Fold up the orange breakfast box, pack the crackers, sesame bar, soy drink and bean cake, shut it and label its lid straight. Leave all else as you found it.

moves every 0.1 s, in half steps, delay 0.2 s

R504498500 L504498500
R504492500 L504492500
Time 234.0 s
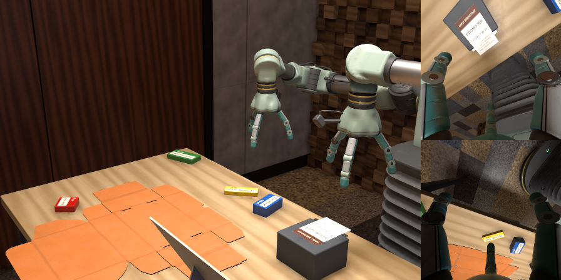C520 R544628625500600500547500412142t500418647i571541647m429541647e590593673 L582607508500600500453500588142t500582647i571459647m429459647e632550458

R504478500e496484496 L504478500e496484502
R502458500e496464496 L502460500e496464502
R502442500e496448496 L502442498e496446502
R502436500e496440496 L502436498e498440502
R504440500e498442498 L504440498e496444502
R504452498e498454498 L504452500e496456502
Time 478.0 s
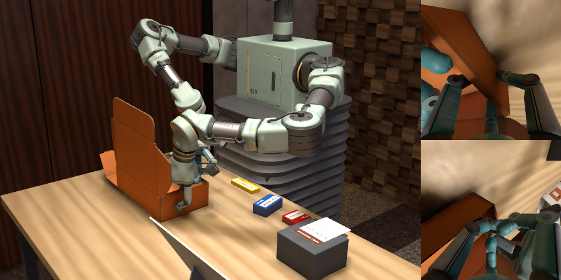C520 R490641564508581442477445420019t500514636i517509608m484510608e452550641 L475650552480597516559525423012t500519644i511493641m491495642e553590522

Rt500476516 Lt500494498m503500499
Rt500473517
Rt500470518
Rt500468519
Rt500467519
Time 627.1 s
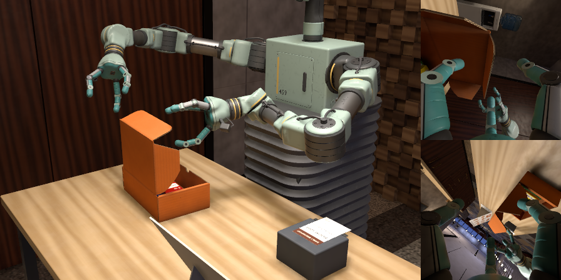C520 R425590610502565424592528527106t500439646i553530647m447530647e461562714 L476596568404512476509429430105t500560647i552469646m448470647e570594523

L504470465590510492500
L504470465590506489500
L503472464590504487500
L501474463589502484500
L497478462589500481500
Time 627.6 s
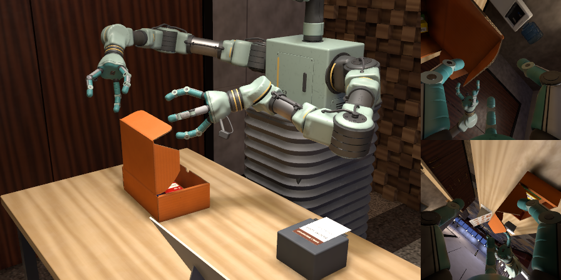C520 R425590610502565424592528527106t500439646i553530647m447530647e461562714 L476591562403525495500482402105t500560647i553469646m448470647e583589517

L495482461589498478500
L492486458587496477500
R505500497499500502500m501500500 L491490457587494474500
R516512477488498509500 L487498454586492471500
R527528455476498514500 L485504455583488469500
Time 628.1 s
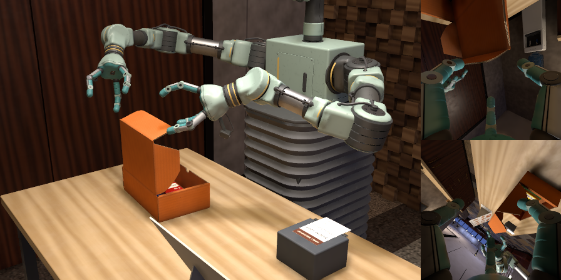C520 R425590610502565424592528527106t500439646i553530647m447530647e461562714 L475588555407535513503541409105t500560647i553469646m448470647e590584514

R537540437465496521500 L479514453583486466500
R540542433461496523500 L474524452581484462500
R532530449471498518500 L468538450579482461500
L466546450574480461500
R511502489492500504500 L474538465554486471500
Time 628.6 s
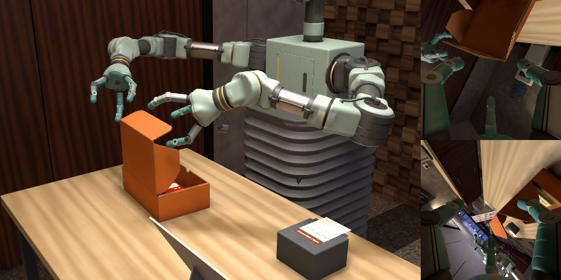C520 R429595602498554416588541524105t500439646i553530647m448530647e460569715 L472591546414543528522581446105t500560647i553469646m448470647e589581514

hold
L496506492513496493500
L501500498
hold
hold
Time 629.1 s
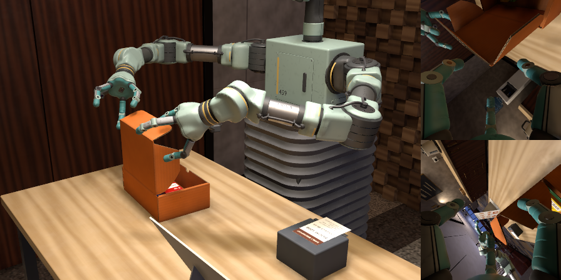C520 R431597598496547412586546521105t500439646i553530647m448530647e460573715 L467597540420547537541588477105t500560647i553469646m448470647e584583516

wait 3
L502498501
hold
L502498501
hold
hold
R507504491 L496504512
R512510479t500503500i497499500m502498500 L488510521t500497499i498502500m502501499
R517516472t500506500i493496500m507496500 L484516530500498500500t500494500i494504501m505503500
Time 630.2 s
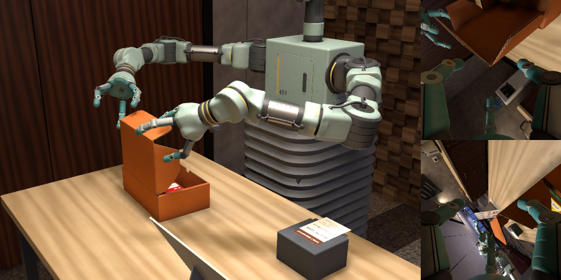C520 R431597598496547412586546521105t500439646i553530647m448530647e460573715 L467597540420547536542588478105t500560647i553469646m448470647e584583516

R518516474500500497500t500503500i498499500m502499500 L485514529503498500500t500496500i497502500m502501500
R520512480499502494500t500504500i494497500m506497500 L493512525507496498500t500496500i494503500m506503500
R520508488499504492500t500513500i483490499m517490499 L501508521508494496500t500489499i485509499m515509499
R519504492499504492500t500500501i497498500m503498500 L502506520508494496500t500501500i497501500m503502500
R518502494t500507500i491495499m509495499 L504502518t500495500i492505500m508504500
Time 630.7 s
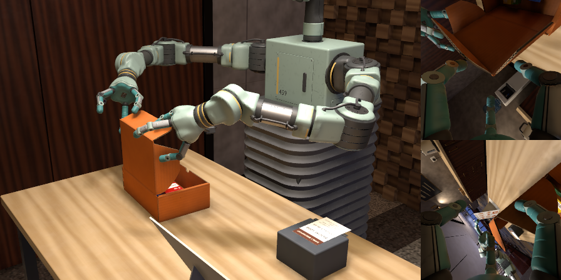C520 R434601593497547412587544521093t500444646i547527647m453527647e459574712 L464600545419547536543588481093t500555647i547473647m453473647e581584517

R518500494t500495500i508506500m492505500 L501500518t500505500i507496500m493496500e493494502
R517502491i507507500 L501502518t500503500
R516500490i508508500 L499500517t500504500
R516502490i505507500 L500502516t500503500
hold
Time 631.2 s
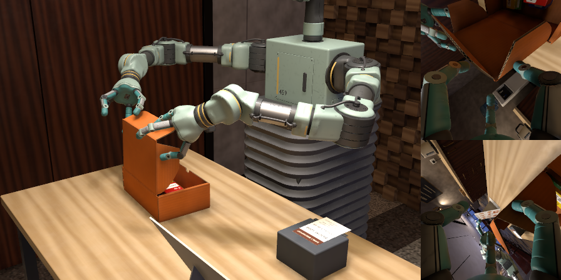C520 R436601592497547412589542519087t500448647i546524647m457525647e459573712 L464601547419547536544588484087t500553646i544475647m456475647e581583517

Ri500505500 L500500510
Ri497504500 L499500507
R505498497i496503500 Lt500500501
Ri495503500 Lt500499501
Ri494502500
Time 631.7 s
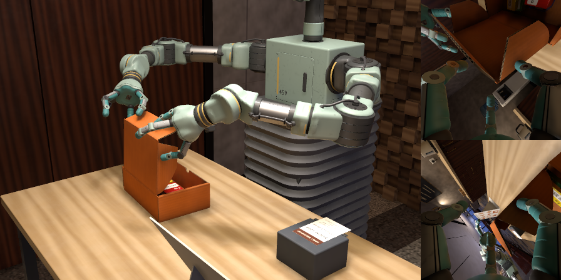C520 R437602591497547412589542519096t500446647i552529646m454527647e459573711 L464602549419547536545588484093t500556646i547473646m454473646e581582517

Ri493502500
Ri492501500 Lt500499500
Ri491501501
Ri491501501 Lt500499500
Ri491500501
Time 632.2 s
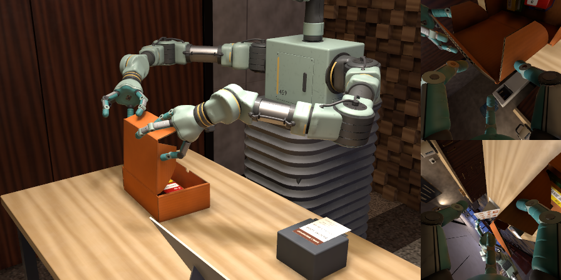C520 R437602591497548412589542519095t500446647i551529646m454527647e459573711 L464602549420548536545588484092t500555647i547473646m454473646e581582517

Ri491500500
Rt500498500i492500500m498501500 L500498503t500501500i502499500m498499500
R500494503498502499500 L501498498
R497494508t500497500i495501500m497502500 L503496492t500503500i503498500m497498500
R493492509 L506496487t500504500
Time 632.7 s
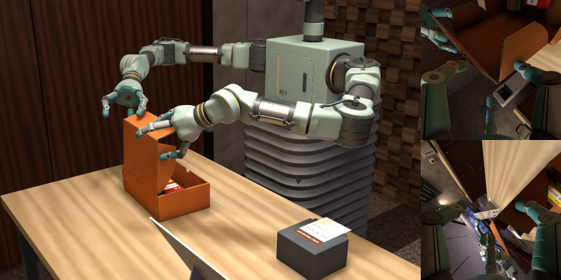C520 R437602591497548412589542519095t500445647i548529647m453527647e459573711 L464602549420548536545588483093t500555647i547473647m453473646e581582517

R490492513499500502500t500501500i495499500m500499500 L506494482502502501500t500501500i499500500m500500501
R489492517t500501500i496498500m501499500 L510494480499502502500i499501500m501501500
R491494521i499497500m500499500 L515494481i499500500m501500500
R494498523499502494500t500506500i495494500m507496500 L520498485507496498500t500492500i492505500m508505500
R500500523500506487500t500512499i489490499m514492499 L523500490512492494500t500485499i482510498m517510498
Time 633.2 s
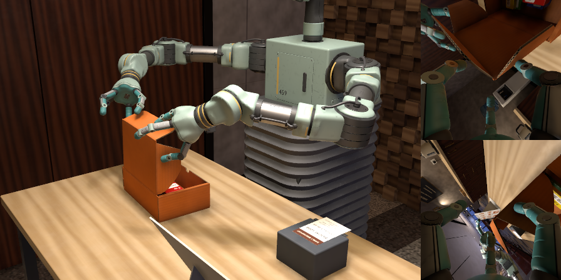C520 R435601593496547412589542519093t500444647i544529647m451528647e459573712 L464601546420547536544588483097t500557647i548472647m452472647e581583517

R509502515498508483500t500519498i479486496m523487497 L517502501515492494500t500498500i498501500m502501500
R515502504500508484500t500502500i501500500m502499500 L510502510514492496500t500494499i493504499m507504499
R518502494500506490500t500492501i511506501m491505501 L502502517t500506501i508496501m492496501
R517500488t500495501i510506502m492505501 L500502520t500503500i505497500m495497500
R520500485t500495500i509506500m493504500 L497500520501500498500
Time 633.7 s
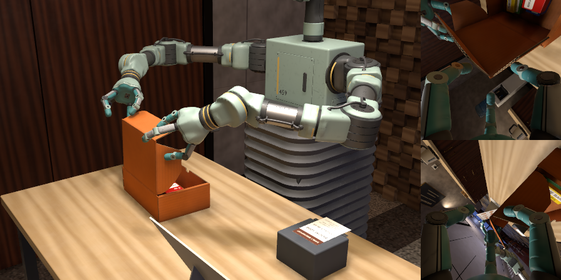C520 R436602596497547412593535515065t500457646i533519645m466520646e460574716 L467602545419547536547588491076t500548646i539477646m461478646e584583516

R518500484499500502500i506505500 L495500522498502499500t500502500i502499500
R517500485500498503500i506505500 L494500521497502500500
R514500486499498504500 L494500518496502502500
Ri501503500
R508498493 L498498509
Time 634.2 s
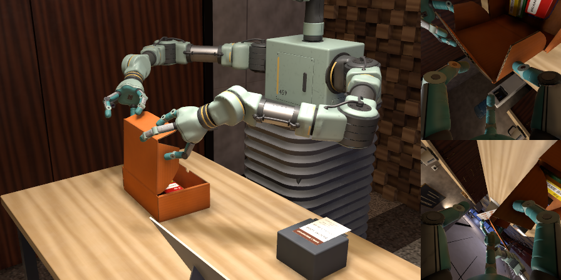C520 R438602594496547412593534515087t500449647i546525646m456525646e460573714 L466602548420547536548587492087t500552647i544474646m455474646e583582516

Ri498502500
hold
Ri497501501
Ri496501501
hold
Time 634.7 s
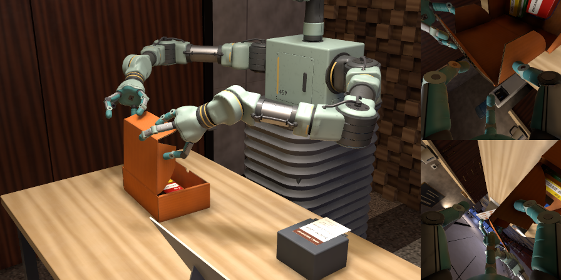C520 R439602593496547412592535515089t500449646i548527646m456525646e460573713 L465602550420547536547588490087t500552647i544475646m455474646e582582516

Ri495501500
Lt500499500
Ri494500500
R512498501499496507500 L507498508495504503500
R522500505501488518500t500501500i496500500m501500500e500498500 L514502514485512509500i499500500m501501500
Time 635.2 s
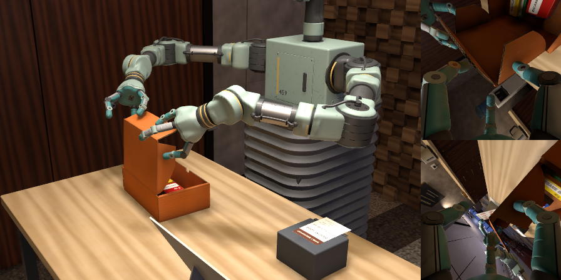C520 R439603593496547412592536515088t500449646i547527647m456525646e460573713 L465602550420547536547588490087t500552647i544475646m455474646e582582516

R529504508502482527500t500503500i495498500m503499500e502496507 L522504520477518513500t500497500i496502500m504502500
R535506510501478531500t500501500i499499500m502499500 L527506524472522513500t500488499i485509498m515509498
R536508513501478531500t500508499i490494499m510494499 L529510525472522513500t500478496i474515494m526515494
R536512513502480530500t500516498i481489497m520489497 L529510525470522512500t500477496i474515493m525515493
R533512513503480528500t500524495i471484492m528484492 L527514524473520512500t500476494i475516490m524514491
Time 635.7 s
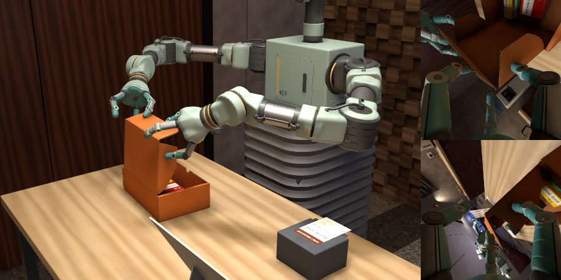C520 R442603594498547412586546522083t500451647i544525647m457524646e460573714 L468603552420547538542588478079t500549646i540476646m460477646e584584516

R533514513503480528500t500522494i472484490m526485490 L528516522474520510500t500490498i492507497m508505498
R530516514503478525500t500494502i506504502m491506503 L527520521477522507500t500501501i504500502m500500501e508506499
R529520515504476524500t500486504i516509505m480513506 L525524523478524505500t500508503i513494506m495497503e504510501
R527524514504474524500t500483505i522513507m475516508 L524526521478526505500t500511503i514493506m492496503
R524524514504474524500t500497501i510506503m493505502 L525530520478528505500t500508502m493496502
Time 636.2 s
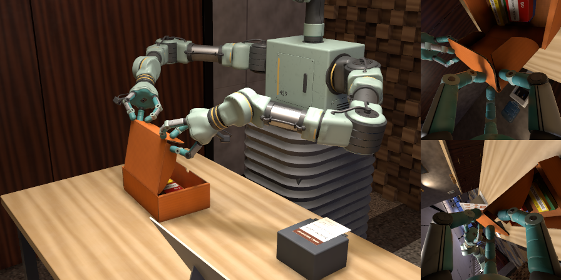C520 R449606597501549413570562536041t500468644i524514643m477512643e461573717 L474606556422548540529584455031t500527643i516490641m478487643e587586515

R523524516506474525500t500504500i495497500m507496499 L525532517475528503500t500501500i501500500m500501500
R524524514509474525500t500509498i487492497m514492497 L525532517473526502500t500494499i493505497m505504499
R524526514513476526500t500509498i486491496m512493497 L522532517470524499500t500499501i498503500m503504501
R524528511516476528500t500509498i489493497m509496498 L518536519467524497500t500499501i498502501m503506501
R523528510518478529500i491495498m508496498 L516536518465524496500
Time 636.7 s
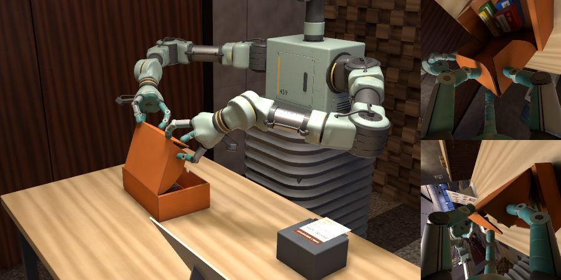C520 R454611600507553416552570549059t500461646i533519646m468518646e461574719 L479610559427552545517576438046t500533645i522486643m472480644e589588515

R523528510518478529500t500503500i496497500m504498500 L515534517465524496500t500499500i499501500
R519520508514482524500i499498500 L514524514472518496500m504502499
Rm501500500 L511514509481512498500t500497500i498503500m506501499
L506508505t500499500i500502500m504499500
R504500501502496504500t500505499i497496499m504498499 Li501502500m503498500
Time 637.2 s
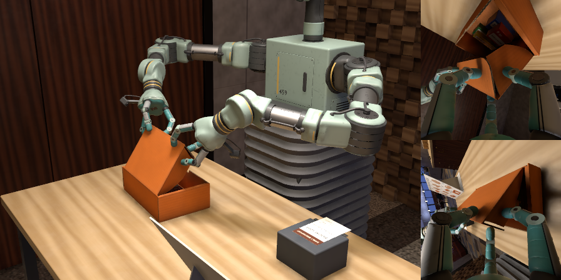C520 R458617602508563423531572562046t500466646i525517645m474514645e461572717 L482616562435563543508561421045t500533645i523486645m472485645e587587515

Lt500501500i501502500m502498500
Rt500504500i498497500m502499500 Li502501501m501499501
Rt500502500i499498500m501500500 Lt500501501m500499501
R501498498500500500500t500500501i501498501m499501501 Lt500501501i501500501
hold
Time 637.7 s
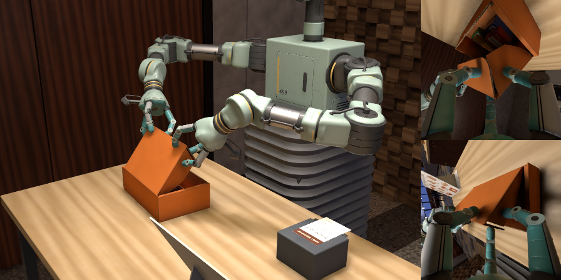C520 R458617602509565424528571564045t500467646i525517645m475514645e461572717 L483617562436564542507559420047t500533646i524486646m472483646e587586515

R503500500i502498501m498501501 L500500503
R508508499502502507500i502499500m498502500 L505508507493498499500m501500500
R514516501506504515500t500499499i503500500m497502500 L509516512486496502500m499500500
R519524502507504521500t500499500m496503501 L512524514479494501500t500501500i501499500m499499500
R520526503507504523500t500499500i503500501 L513528516478494503500
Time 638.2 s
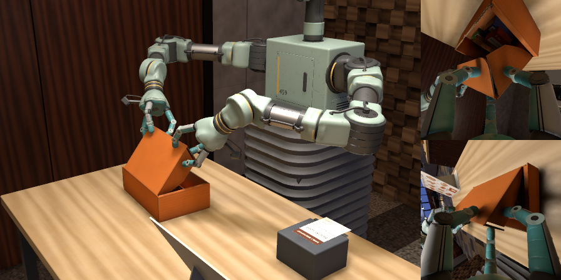C520 R458618602507565425528571565048t500466647i527517646m473515646e461572717 L483618563436565541507558419048t500534646i525486647m471483647e587586515

R522528505507504523500m498501500 L513530513476494504500i501500500
R520526503504502524500 L513528513478496505500
R519526505501502521500 L511528511478496508500
R516526505500500520500t500499500i501500500m499501500 L511528511481498511500t500501500i501501500m499500500
R515524504498500519500 L510526510484498510500t500501499
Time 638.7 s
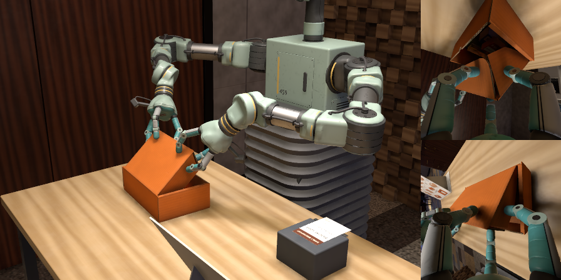C520 R461623603495569428518572567054t500465647i531518647m470517646e460571715 L485623565433569528509545411052t500535646i527484647m470482647e587586515

R513522503498500519500 L511524509486500512500i500501499
R512522504496500518500 L509524507487500510500
R512522504498500516500i500499500 L509524507485500509500
R510522503498498516500 L508522506485500509500t500501501m502501500
R510520503498498516500i499498499e499514492 L508520506487500507500t500497500i495503499m506503498
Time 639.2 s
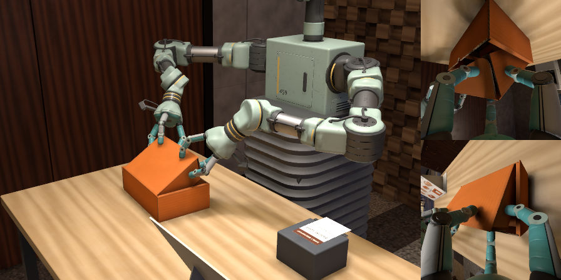C520 R464628604486567427509574566056t500464647i532519647m469518646e460575715 L487628566428567521506536407054t500537646i528484646m469482647e588591516

Re499508492 L505514504489500507500t500495499i493504498m508504498
R504506501499500507500t500501500
R503502500i498498500
hold
L502498501500500500500
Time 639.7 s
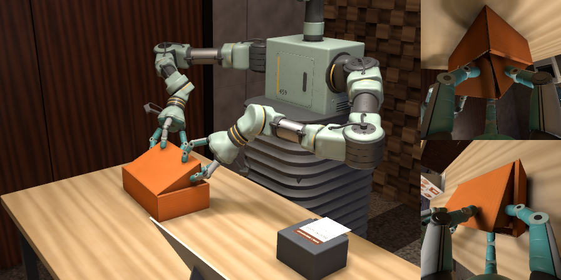C520 R464632605482565426503576565057t500464647i532519646m469518647e460578715 L488632567426565516505529404052t500536646i526485646m470483646e589595516

R503498500i498497500 Lt500497500i496503499m506503499
Ri499498500 L502500501500502500500t500496500
R502502501503494500500t500506499i492495498m507496498 L502502497498506499500
R501506506506490499500t500507499i491495498m508495498 L505506494499510494500t500497499i497502499m505502499
R500508510513494490500t500502500i497498500m502499500 L507508491503508487500t500500499i499500500m501501500
R500508513518502481500t500499500i502500500m497502501 L510506490509502476500t500501500i501500500m499500500
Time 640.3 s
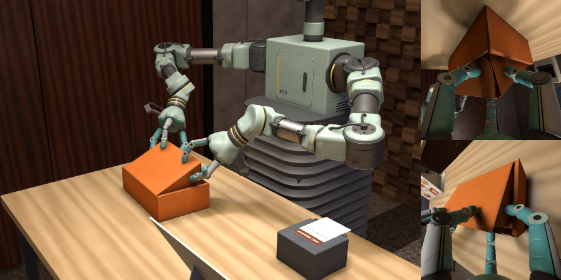C520 R465632605482565426503575566055t500465647i532519647m470518646e460578715 L488632567426565517504529404050t500535646i526485646m470483646e589595516

R502506514519508472500t500497500i504502500m495503501 L513506493514496470500t500503500i502499500m498500500
R502506517519510469500t500496500i505502500m495503500 L513504493518492468500t500504501i503499500m497499500
R502506517518508471500t500496500i505503500m495503500 L515506494518492471500t500505500i503499500m497498500
R504508518513506474500 L517506495517492478500m498499500e494476498
R505510517509506476500t500490499i509505500m490506500 L517510495516494482500t500510500i513493500m491495500
